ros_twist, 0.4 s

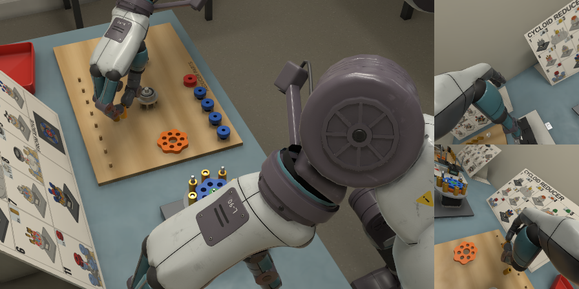R 704 -206 881, 13 10 -99, 77 62 16, 0, tips 24 44 133, 28 71 135, 9 55 79. L 734 276 1047, 0 0 -100, -100 0 0, 119, tips 22 14 152, 30 -130 154, 6 -130 154. Camera 824 528 1538, -27 -65 -72, -93 37 1

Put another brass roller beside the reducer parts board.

right_twist: {linear: {x: 0.010, y: -0.033, z: -0.097}, angular: {x: 0.02, y: -0.01, z: 0.23}}
right_gripper: {position: 0.000}
right_thumb: {thumb_x: 0.000, thumb_y: 0.000, thumb_z: 0.000}
right_index: {index_x: 0.000, index_y: 0.000, index_z: 0.000}
right_middle: {middle_x: 0.000, middle_y: 0.000, middle_z: 0.000}
left_twist: {linear: {x: 0.000, y: 0.000, z: 0.000}, angular: {x: 0.00, y: 0.00, z: 0.00}}
left_gripper: {position: 0.119}
left_thumb: {thumb_x: 0.000, thumb_y: 0.000, thumb_z: 0.000}
left_index: {index_x: 0.000, index_y: 0.000, index_z: 0.000}
left_middle: {middle_x: 0.000, middle_y: 0.000, middle_z: 0.000}
